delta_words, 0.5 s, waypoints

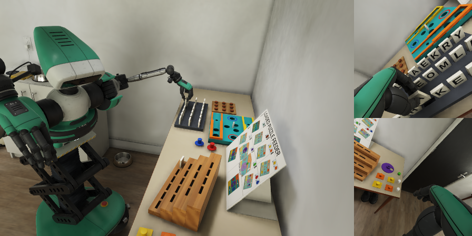R -327 388 492, 0 100 0, 86 0 -51, 96, tips 15 -12 123, 21 106 124, 4 106 125, -13 107 122, -28 104 102. L 108 662 1460, 9 99 8, -98 8 19, 3, tips 15 -36 124, 24 -54 126, 6 -55 126, -10 -41 58, -21 -40 52. Base. Camera 755, 3 48 87, 100 -7 0

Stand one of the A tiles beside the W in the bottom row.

R left 1 down 1 near 1 tipaway 0 L left 10 up 60 near 80 cw 1 close 3t502484495i498508497m500507497r499498498l500500500 B500500500
